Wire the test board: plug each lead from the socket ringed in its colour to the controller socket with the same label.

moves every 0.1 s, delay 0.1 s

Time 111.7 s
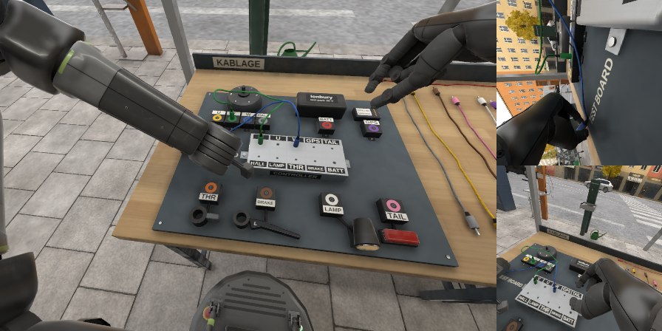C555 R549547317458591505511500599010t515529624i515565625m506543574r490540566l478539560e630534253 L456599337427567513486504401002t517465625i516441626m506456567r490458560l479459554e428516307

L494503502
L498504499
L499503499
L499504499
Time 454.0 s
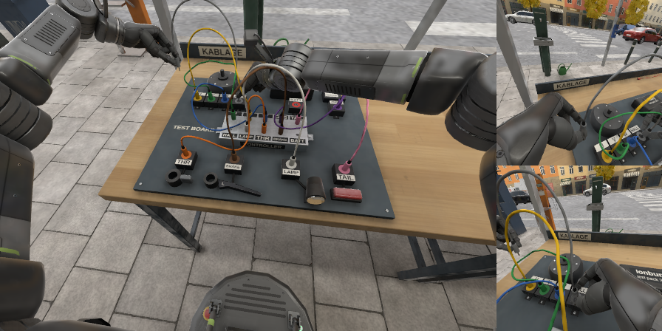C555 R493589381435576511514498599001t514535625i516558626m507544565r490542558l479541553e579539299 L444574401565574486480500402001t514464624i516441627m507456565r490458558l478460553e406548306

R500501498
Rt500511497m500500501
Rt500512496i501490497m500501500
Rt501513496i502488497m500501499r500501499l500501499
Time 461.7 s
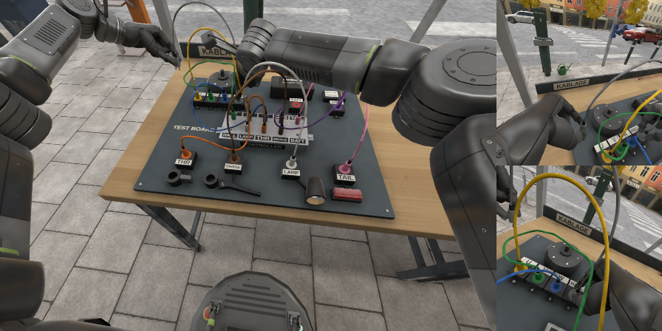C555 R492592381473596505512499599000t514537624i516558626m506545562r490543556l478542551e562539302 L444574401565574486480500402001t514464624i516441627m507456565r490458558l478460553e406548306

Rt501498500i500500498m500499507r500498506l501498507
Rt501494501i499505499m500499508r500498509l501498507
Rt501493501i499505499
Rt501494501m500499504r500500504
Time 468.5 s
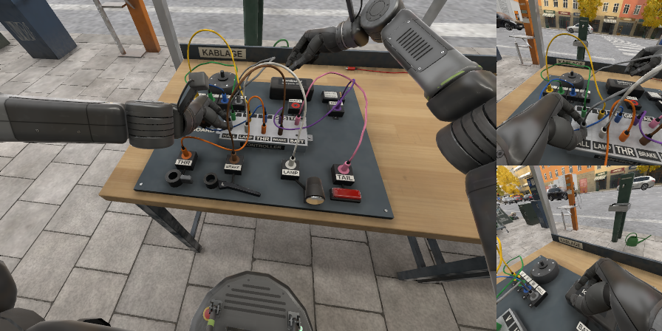C555 R530575391434574488481499598002t515535624i516560626m506544574r490540566l479539559e587552298 L486589348562575522530504405001t514465624i516442626m507456565r490458558l478459553e389537292

Lt501490497i501509497
Lt502488496i502510497m500500499r500499499l500499499
L501501499t502484494i503516495
L501502500499501501500t503480492i504520492m500499498
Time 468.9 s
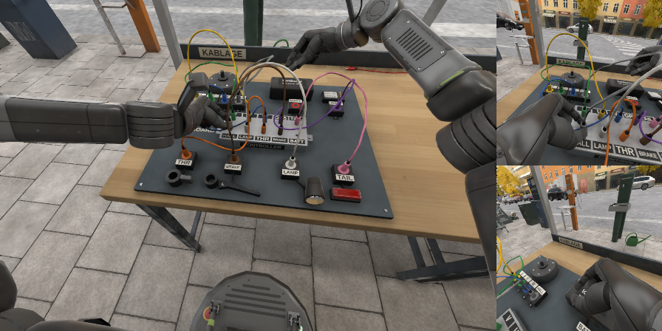C555 R530575391434574488481499598002t515535624i516560626m506544574r490540566l479539559e587552298 L486589348562575522530504405000t514464624i516442626m507456565r490458558l478459553e389538292

L500502500498501501500t502479492i503522491r500500499l500500499
L500502499t502480492
L500503499r500500499
L501505499
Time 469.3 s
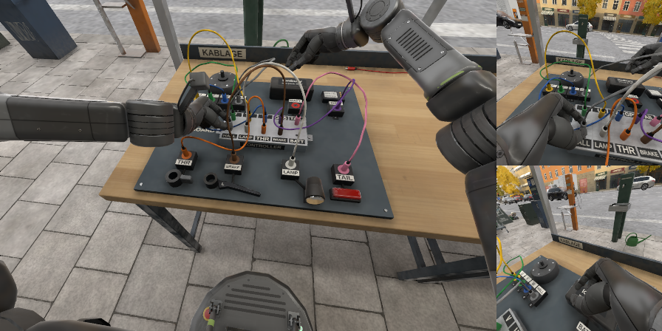C555 R530575391434574488481499598002t515535624i516560626m506544574r490540566l479539559e587552298 L485590348562576521529502404000t514463624i516442626m507455563r490457557l478459551e389537293

hold
hold
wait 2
L500503498
Lt501490497i501511497
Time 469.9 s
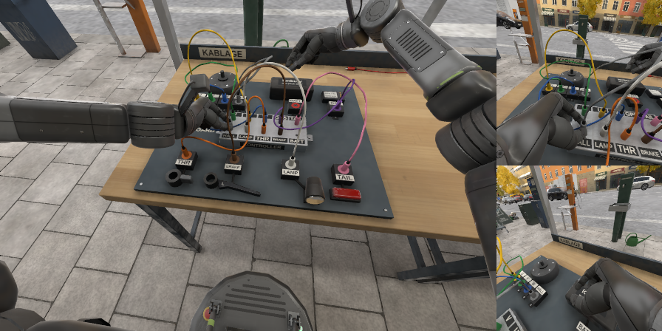C555 R530575391434574488481499598002t515535624i516560626m506544574r490540566l479539559e586552299 L485591348562575521529503404000t515463624i516442626m507455563r490457556l478459551e389538293

Lt499500500i500501500
Lt500501500i500499500
L501502499t499502500i500499500
Lt500502500i500498500
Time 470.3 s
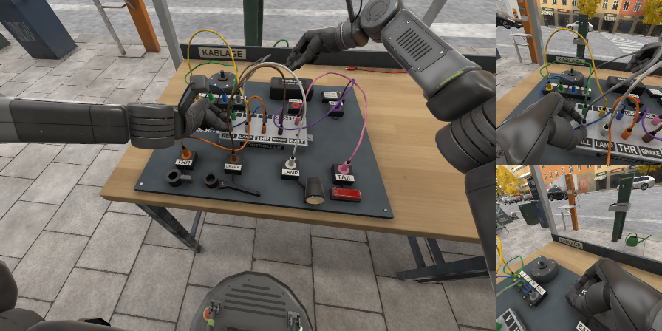C555 R530575391434574488481500598002t515535624i516560626m506544574r490540566l479539559e586552298 L485591348562576521529502404002t515464624i516440627m507455563r490457556l478459551e389538293

Lt500502500
Lt500504499i500496499
Lt500503500m500500502r500501501l500501501
Lt500502500i499498499m500499504r500501504l501501504
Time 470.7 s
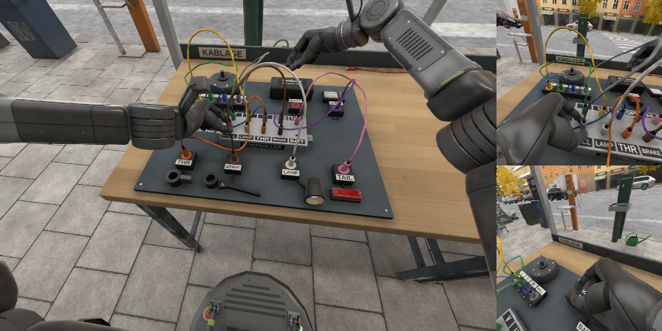C555 R530574391434574488481499598002t515535624i516560626m506544574r490540566l479539559e587552298 L485592348562576520529502404005t515467624i516438627m507455563r490457556l478459551e389538293

Lm499501505l501501503
L502497499499500504500t500502501i499499500m499502507r500501507l501501506
L503495499496501513500i500499500r500501505
Re499500501 L504493500494501519500m500500505r500501505l500501504e527467514
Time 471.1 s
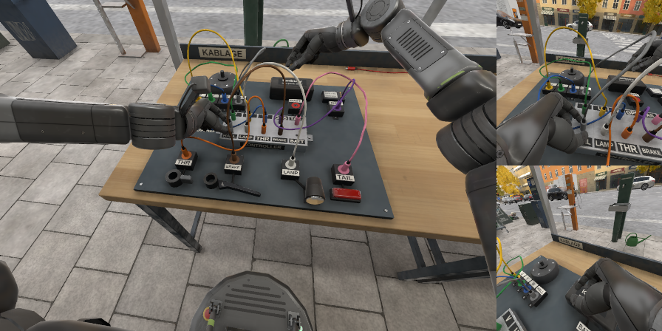C555 R530574391434574488481499598002t515535624i516560626m506544574r490540566l479539559e587552298 L486592348561577520529502404009t514469624i515436626m506456569r490459561l479460555e390538293

L505493501493501522500t501501500m500500502r500500502l500500502
L506493501493500522500m500500502
L506493500493500522500r500500501
L504495499494500518500m500500501
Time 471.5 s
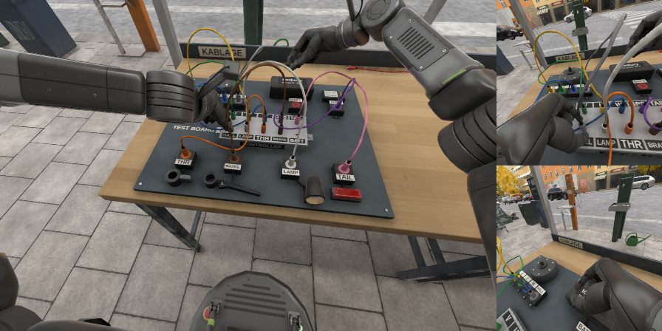C555 R530574391434574488481500598002t515535624i516560626m506544574r490540566l479539559e587551298 L486589348537592511527501404011t515471625i515435626m506457573r490459565l478461559e401524298

L502497499
hold
L499499499500500500500
hold
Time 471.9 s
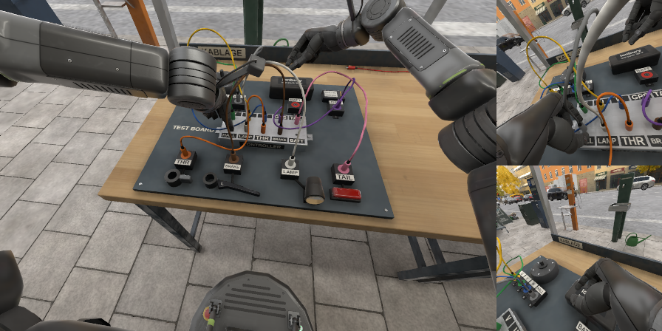C555 R530574391434574488481499598002t515535624i516560626m506544574r490540566l479539559e587551298 L486589348522597506527500404011t515471625i515435626m506457574r490460566l478461559e409519301

hold
L499499500
L498499501t500496500i500504500
L499498500t500494500i500506500
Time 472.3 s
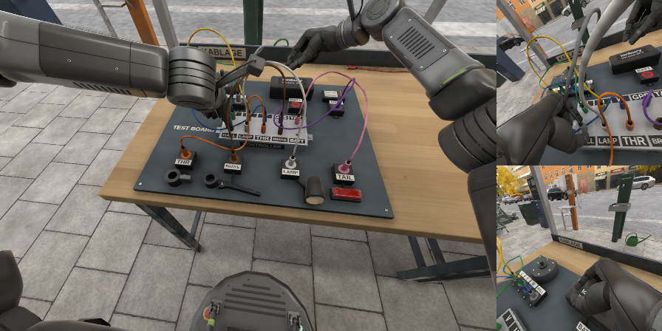C555 R530574391434574488481499598002t515535624i516560626m506544574r490540566l479539559e587551298 L486589348521597506527500404011t515471625i515435626m506457574r490460566l478461559e409519301

Li501506500
Lt500495500i501506500
L500499499t500495500i501506500
L500500499t500499499i500503499
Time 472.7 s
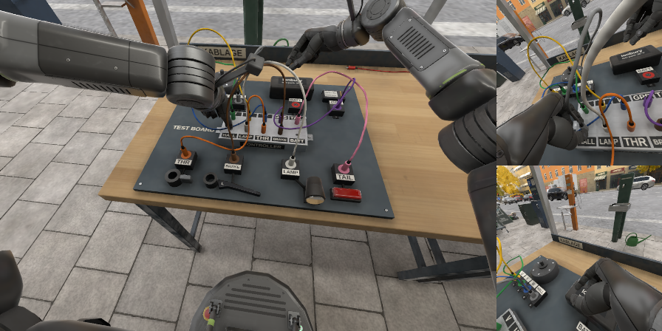C555 R530574391434574488481499598002t515535624i516560626m506544574r490540566l479539559e587551298 L486588348522597506527500404002t515466625i516440626m506457574r490460566l478461559e409520301

L500500499501500501500t501485494i502516493m500500499r500500498l501500499
L501501498501500502500t503471487i505529485m500500497r500500497l501500497
L502501497502500503500t505462480i508536479
L501501497m500500497r500500497
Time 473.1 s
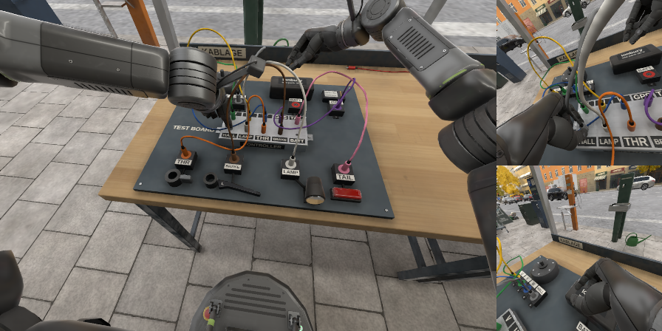C555 R530574391434574488481500598002t515535624i516560626m506544574r490540566l479539559e587551298 L486589348520598507527501404000t515464624i516443625m506456572r490460564l479461558e409519301

L501503497m500500497r500500497l500500498
L500506497t505465481m500500497l501500498
L500508497m500500497r500500497l501499498
L499510497m500500497l500499498e502502502
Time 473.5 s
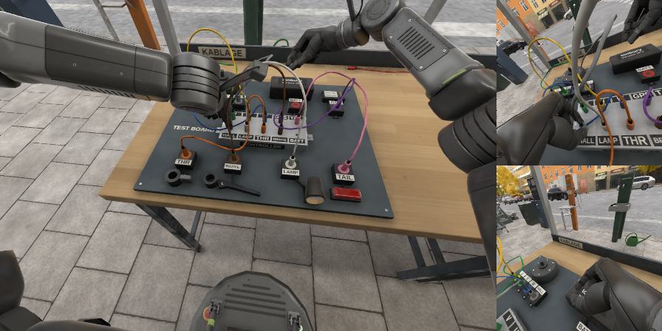C555 R530574391434574488481499598002t515535624i516560626m506544574r490540566l479539559e587551298 L486589348519598509527503404000t515463624i516443625m506456569r490460561l479461555e410519302

L500510497
L500509497m500500497r500499497l500500498
hold
L500509497t505466482i508536479m500500497l500499498
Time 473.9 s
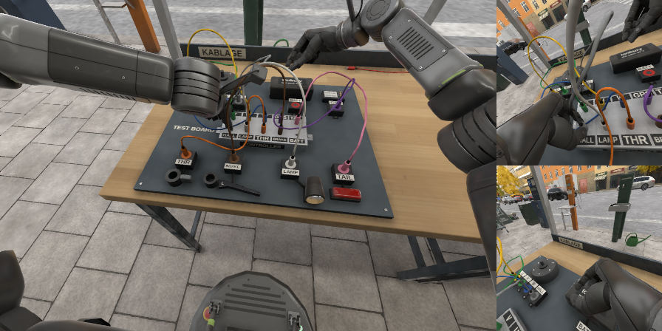C555 R530574391434574488481499598002t515535624i516560626m506544574r490540566l479539559e587552299 L486590348519598510527504404000t515462623i516442625m506456566r490459558l479460553e411519302

hold
Lm500499498r499499499
L500507498
L500503499500500500500
L500500499
L500499499
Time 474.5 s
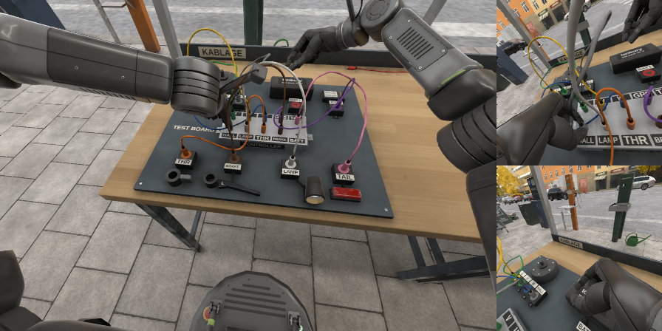C555 R530574391434574488481500598002t515535624i516560626m506544574r490540566l479539559e586552298 L486590348519598510527504404000t515463623i516443625m507455563r490458556l478459551e410519302

L500499499
hold
L500498499
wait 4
L499498499
hold
hold
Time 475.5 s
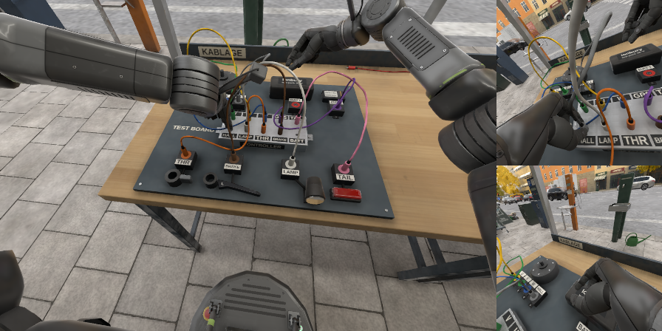C555 R530574391434574488481499598002t515535624i516560626m506544574r490540566l479539559e587551298 L486590348519598509527504404000t515463624i516443625m507455563r490458556l478459551e410519301

Lt504472487i506528486r500499499
Lt501490497i502510497r500499500
Lt500501500i500499500r500501500
Lt500501500i500499500r500501500
Lt500501499i500499499
L500499499t500501499i500498499
Lt500503500i499497500
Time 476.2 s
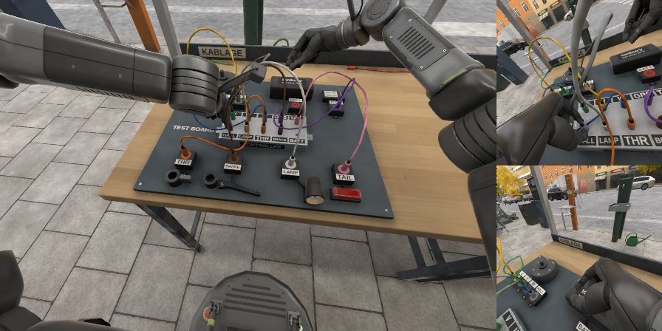C555 R530574391434574488481499598002t515535624i516560626m506544574r490540566l479539559e587551298 L486590348519598510527504404003t515466624i516440626m507455563r490459556l478459551e410519301

Lt500503500i499497500
R500497499t500498500i500502500 L500498499t500505500i499497500m500500502r500501502l500501501
R500487498t500494500i500505500 L496493498t500503500m500503504r500501504l501503503
R501475497 L491486496i500498500m500500505l500502505
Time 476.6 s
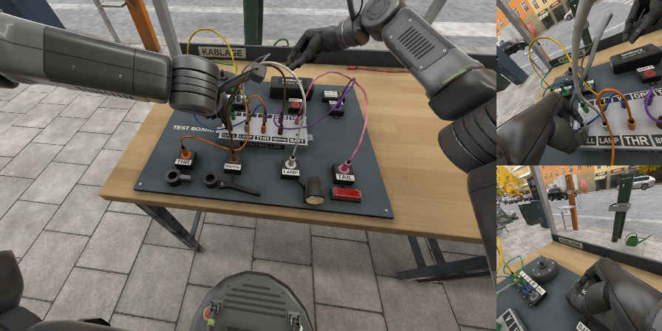C555 R530574391434574488481500598002t515534625i516560626m506544574r490540566l479539559e587551298 L486589348519598509527504404008t515469624i515437625m507455563r490459557l478459551e410519301

R502465492500501499500 L486478495t500501501m500500504r500500506
R504461487500502498500 L483472494m500499507l500500502e482489483
R507458477501503496500 L481466494r500500504l501500502
R511458468501504494500e530473482 L482461494m500500505
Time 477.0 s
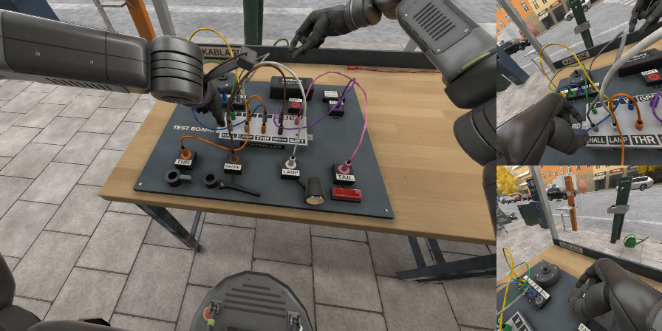C555 R531562389435575489482500598010t515529624i516564626m506544574r490540566l479539559e589545297 L481582346519598510527504404011t515471624i515435625m507456569r490460563l478461556e404516296

R514461460501505493500e536472474 L487457495r500500502l501500502
R516463454500505492500 L490452496500501500500l500500502
R517466453500505491500 L494449494500504499500
R515468456500505492500 L496447493499506497500e490491483
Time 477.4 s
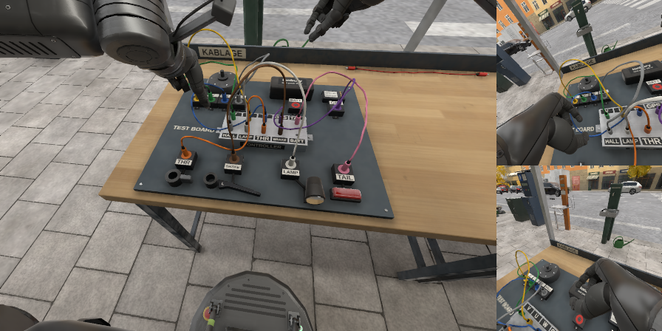C555 R536546374442581494489500599010t515529624i516564626m506544574r490540566l479539559e603534287 L475565345519598510527504404011t515472624i515435625m507456574r490460566l479461558e398512288

R513473462500504493500 L496448492499508496500e490492483
R510479470500503494500 L495450491499510496500e489496485
R505487483 L495456491499511496500e490499488
L495465491498509496500
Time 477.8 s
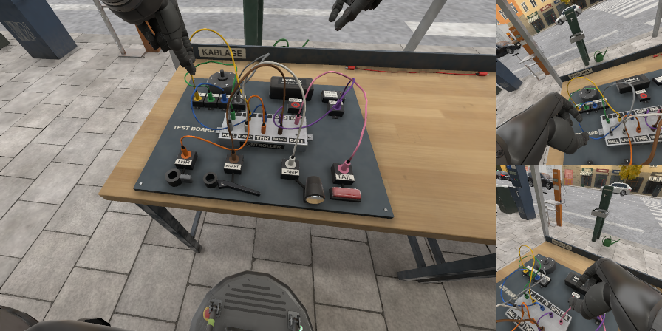C555 R542536359451587498496500600010t515529624i516564626m506544574r490540566l479539559e611526278 L473544342525597506516502401011t515472624i515435625m507456574r490460566l478461559e393509281

R500499499499500500500 L497480495499506498500
L499492498500502499500
hold
hold
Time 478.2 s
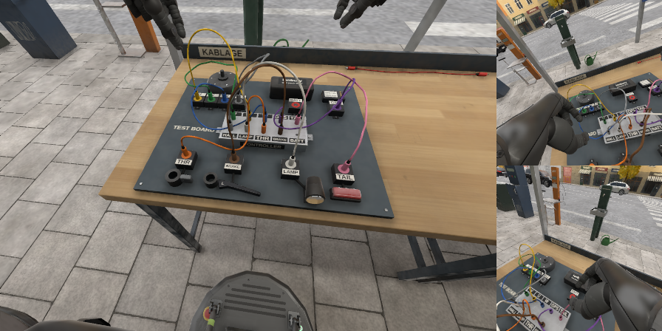C555 R543535357451587498497500600010t515529624i516564626m506544574r490540566l479539559e612525277 L472534340529596502507500400011t515472624i515435625m507456574r490460566l478461559e391509279

hold
hold
L500499499
R499499499 L500500499
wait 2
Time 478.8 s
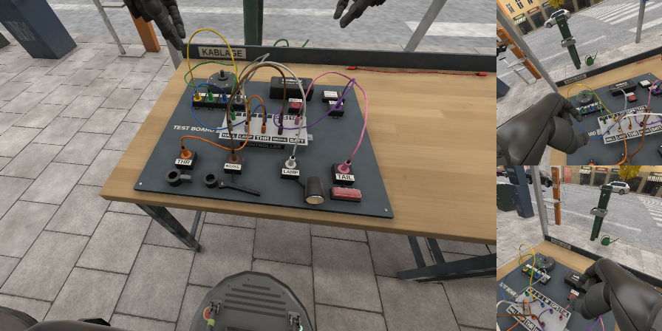C555 R543534357451587498497500600010t515529624i516564626m506544574r490540566l479539559e612525277 L472534339529596502507500400011t515472624i515435625m507456574r490460566l478461559e391509279

R500499499
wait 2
B501498500
B503492500
B506484500
R504500500500500500500 B510475500
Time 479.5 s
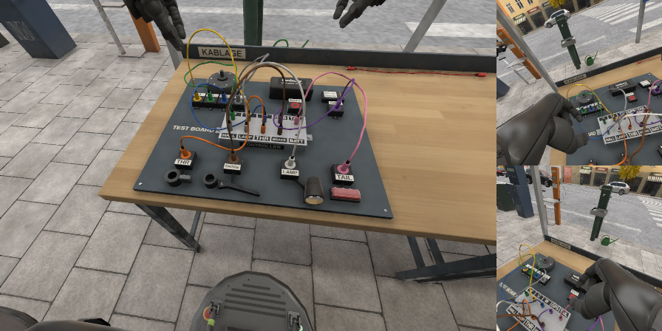C555 R543534357452588498497500600010t515529624i516564626m506544574r490540566l479539559e613525277 L472534340529596502507500400011t515472624i515435625m507456574r490460566l478461559e392509279

B513467500
B516461500
B518454500
B520448500
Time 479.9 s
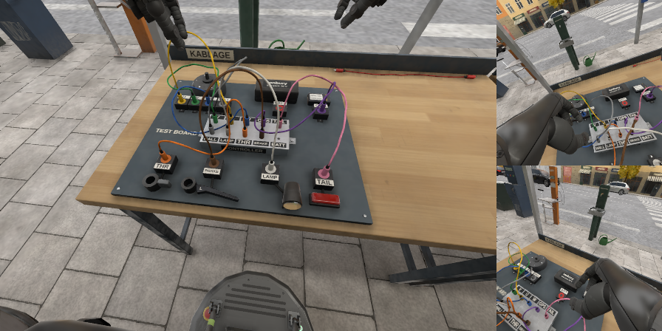C555 R543535358452588498497500600010t515529624i516564626m506544574r490540566l479539559e612526277 L473535340529596502507500400011t515472624i515435625m507456574r490460566l478461559e392509279

B522444501
B524441501
B525437500
B525435500
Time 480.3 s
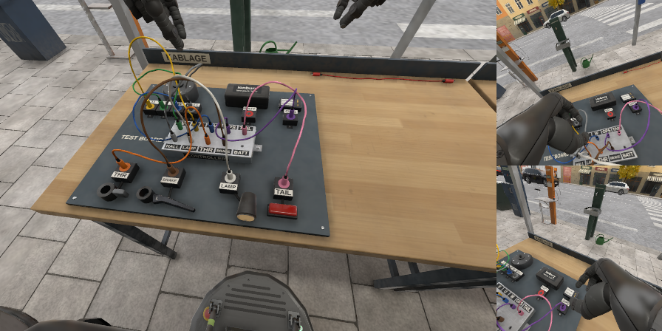C555 R543534358452588498497500600010t515529624i516564626m506544574r490540566l479539559e612525277 L472534340529596502507500400011t515472624i515435625m507456574r490460566l478461559e391509279

B526434500
B526436500
B524439500
B523441500
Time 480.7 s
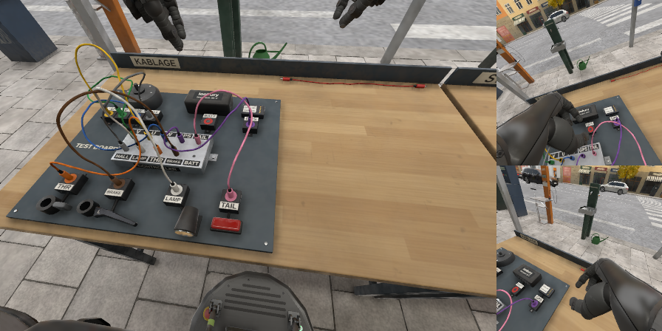C555 R543535358452587498497500600010t515529624i516564626m506544574r490540566l479539559e611525277 L472534340529596502507500400011t515472624i515435625m507456574r490460566l478461559e390509279

B522445500
B519451500
B517456500
B515463501
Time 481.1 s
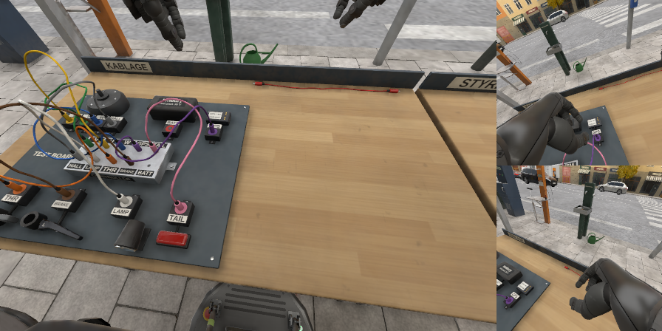C555 R543535357451587498497500600010t515529624i516564626m506544574r490540566l479539559e611525277 L472534339528596502507500400011t515472624i515435625m507456574r490460566l478461559e390509279

B512470500
B509478500
B505487500
R497498498
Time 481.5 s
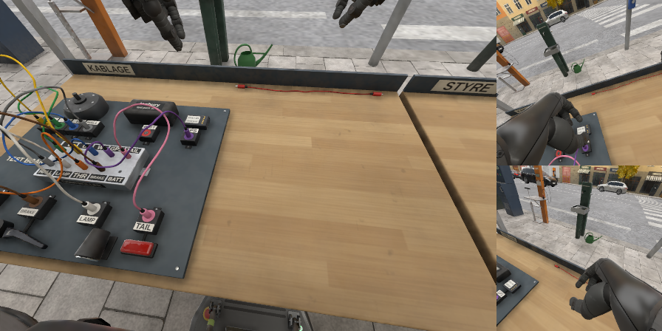C555 R542535357451587498496500600010t515529624i516564626m506544574r490540566l479539559e610525277 L472534339528596502508500400011t515472624i515435625m507456574r490460566l478461559e390509278

hold
hold
hold
hold
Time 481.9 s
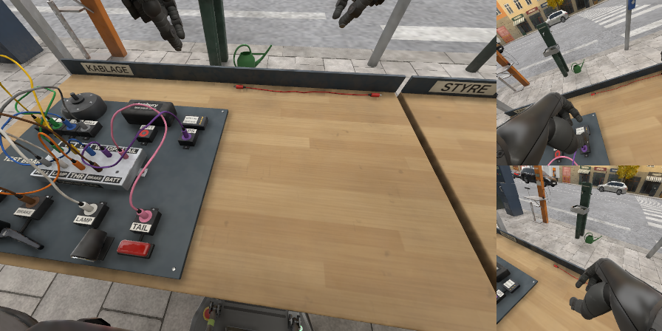C555 R542534357452588498496500600010t515529624i516564626m506544574r490540566l479539559e612525277 L472534339529596503508500400011t515472624i515435625m507456574r490460566l478461559e391509279

hold
hold
hold
hold
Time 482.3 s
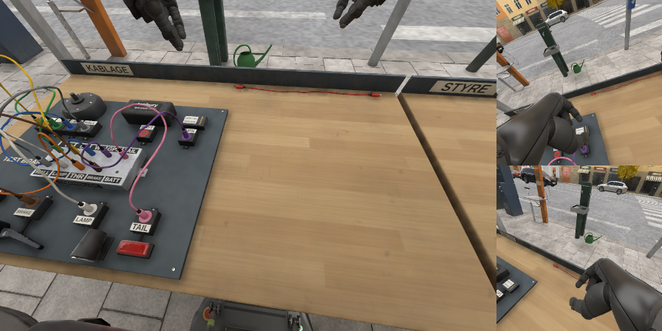C555 R543535357452587498497500600010t515529624i516564626m506544574r490540566l479539559e611525277 L472535340529596502507500400011t515472624i515435625m507456574r490460566l478461559e391509279

R510505506501499494500 L503505509500502505500
R521512513501499488500 L507512520500504510500
R530519520501499483500 L510520530500506515500
R535522524502498479500 L511523535501507517500
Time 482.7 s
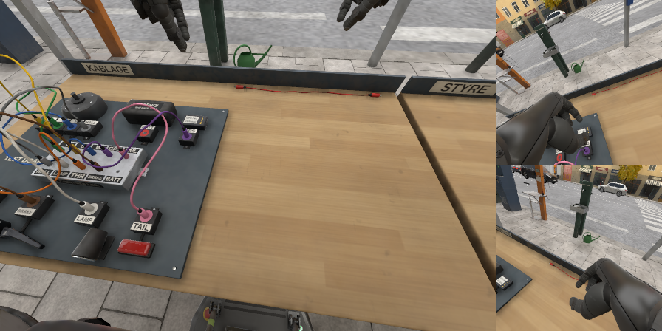C555 R547537360459591498496500600010t515529624i516564626m506544574r490540566l479539559e611525278 L473537344522597501505500400011t515472624i515435625m507456574r490460566l478461559e395508282

R538524526503498476500 L513525539502508519500e537495526
R539525526503498475500 L514526541503509521500e541496526
R540527526503497475500 L515527543504510522500e544500527
R541528526504497474500 L516529545505510522500e547506528
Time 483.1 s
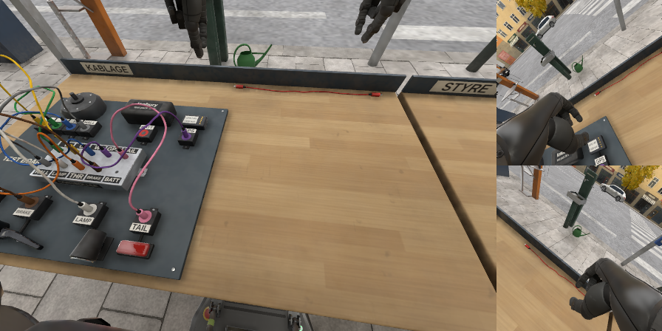C555 R563547371489599501492499600010t515529624i516564626m506544574r490540566l479539559e607525281 L477547359496600502493501400011t515472624i515435625m507456574r490460566l478461559e409506292

R540530525504497474500 L516530546505510521500e548510526
R539530524505497473500 L517530547506510521500
R538529523505497473500 L517530548507510521500
R536530522505496474500e494510508 L518530547508510521500
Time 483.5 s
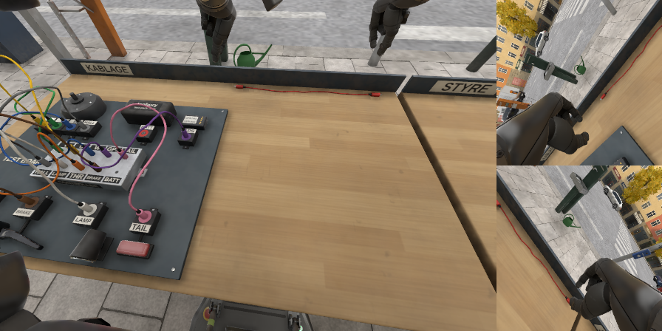C555 R581560382526596506487497599010t515529624i516564626m506544574r490540566l479539559e604528284 L482560379466594510478502402011t515472624i515435625m507456574r490460566l478461559e429510303

R535530521505496474500 L518530547509510520500e549536521
R534531520506496475500e495508505 L518531546509510519500e548543518
R528532517505497479500e496518508 L514533540508509516500e541546514
R522532513504498484500e497523508 L511532532507507513500e535544509
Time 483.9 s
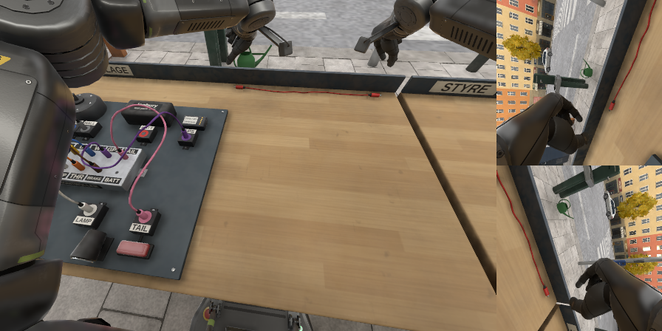C555 R598573392558580515480496598010t515529624i516564626m506544574r490540566l479539559e601532287 L488572399443579525464503407011t515472624i515435625m507456574r490460566l478461559e449523312

R515532508503498489500e497522507 L507531521506505509500e527536506
R509532504502499492500 L504533512504503506500
R503527501 L501528506
R499522499 L500523501501501500500e503522502
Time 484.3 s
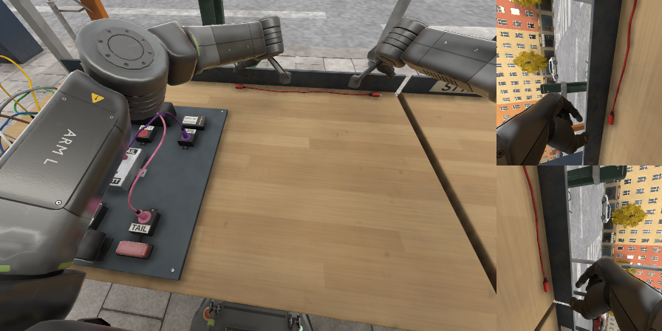C555 R605586397571567520477496597010t515529624i516564626m506544574r490540566l479539559e601540289 L492586410434567534457503410011t515472624i515435625m507456574r490460566l478461559e460538314

R499512498 L498513499e499515502
R499504499
R499499499
hold
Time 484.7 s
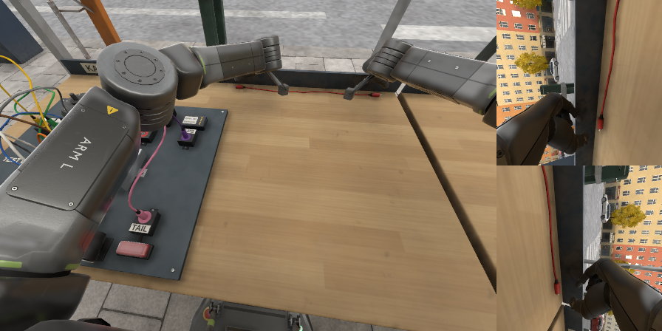C555 R606593397572567520477496597010t515529624i516564626m506544574r490540566l479539559e601543290 L492593411434567535456504410011t515472624i515435625m507456574r490460566l478461559e460543315

hold
hold
hold
R498498499 L498498498
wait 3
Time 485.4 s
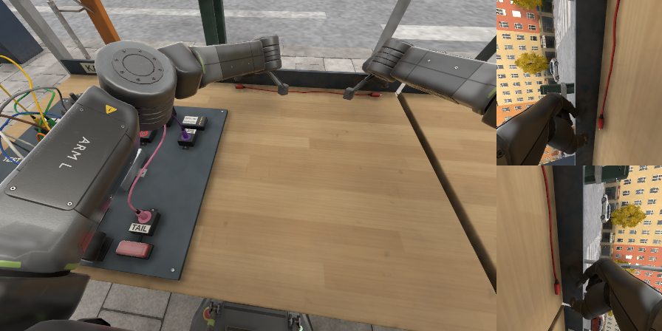C555 R606593397572567520477496597010t515529624i516564626m506544574r490540566l479539559e600543290 L492592411434567535456504410011t515472624i515435625m507456574r490460566l478461559e460543315

R498503499 L499505499
R498509498500501500500 L499511499
R498514498500502500500 L498515499500499500500
R499515499 L498514499
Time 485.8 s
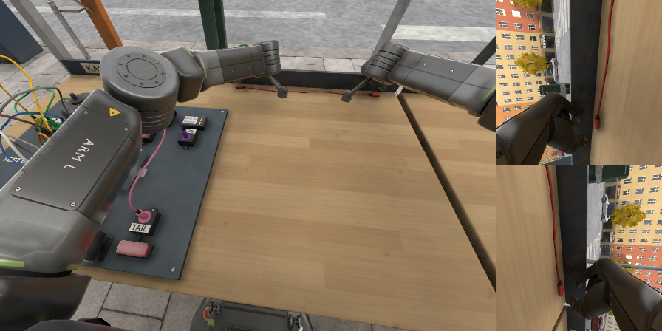C555 R605595397572567519478496597010t515529624i516564626m506544574r490540566l479539559e600544290 L492595411434567535456504410011t515472624i515435625m507456574r490460566l478461559e460545315

R499514499500502500500 L499515498
R499514498 L499514498
R498510498 L499512499
R499508499 L499510499e503514500
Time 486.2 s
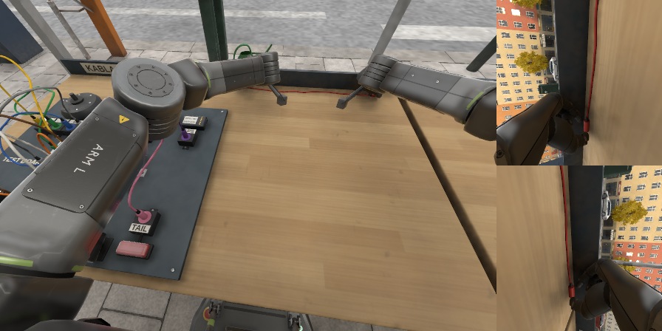C555 R605602396572567517480496598010t515529624i516564626m506544574r490540566l479539559e599548291 L492602411434567535457504410011t515472624i515435625m507456574r490460566l478461559e461549315

R499506499 L499506498
R499505499 L498505498
Lt502500500
R500502499 Lt503501500
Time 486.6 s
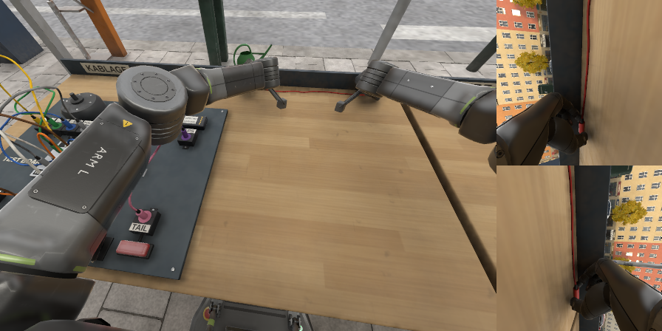C555 R605604397572567517480496598010t513529624i516564626m506544574r490540566l479539559e598550292 L492604411434567535457504410010t513470624i515435625m507456574r490460566l478461559e461552316

Ri499500499
Rt502503500i500496499 Lt503498500i500502500
Rt502505500i500494500 Lt502496500i500504500
Ri500496500
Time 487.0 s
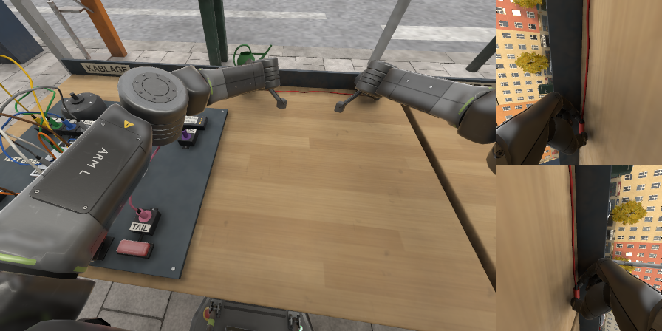C555 R605604397572567517480496598009t513530624i515563625m506544574r490540566l479539559e598550293 L492604411434567535457504410010t512470624i515435625m507456574r490460566l478461559e462552316

Rt502505500i501495500 Li501505500
Rt502505500i501493500 Lt503496501i501506500
Rt502505500 Li501506500
Rt502502500i501496499 Lt502496500i501508499
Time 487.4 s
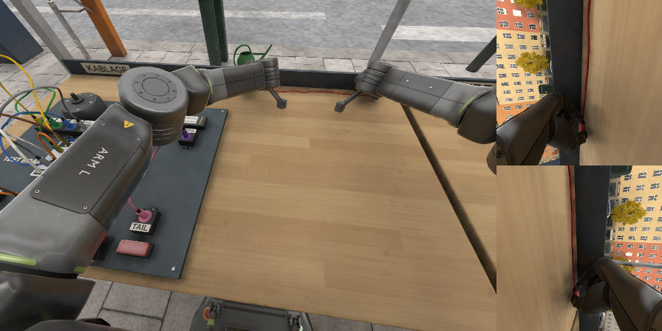C555 R605604397572567518480496598003t513534625i515560627m506544574r490540566l479539559e598550293 L492604411434566535457505410006t513467624i515437626m507456574r490460566l478461559e462552316

Rt502506498i501492497m500500499r500500499 Lt502494500i501509499
Rt502510496i502488495m500500497r500500497l501500497 Lt502493499i501509499
Rt503512496i503486495 Lt502497499i501506498
Ri502487495m500500497r500500497 Lt503494498i502510497m500500499r500500499
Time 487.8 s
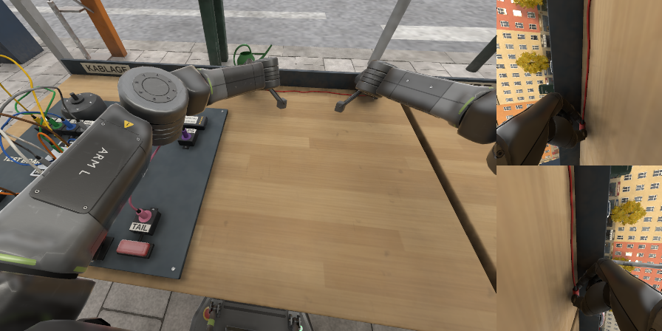C555 R605604397572567518480495598001t514536624i516559626m506544572r490540564l479539558e598550293 L492604411434566535457505410002t513465625i515439627m507456574r490460566l478461559e462552316

Rt502511497i502486496m500500497r500500497l501501497 Lt503489496i503514495m500500497r500500497l501499498
R499501498m500500497 Lt503488496i503515495
R499498498m500500497r500500497 L498500498i503516494m500500497r500500497l501499497
R499494498i502486495m500500497r500501497l500500498e498495501 L499496498t502489497m500500497r500500497
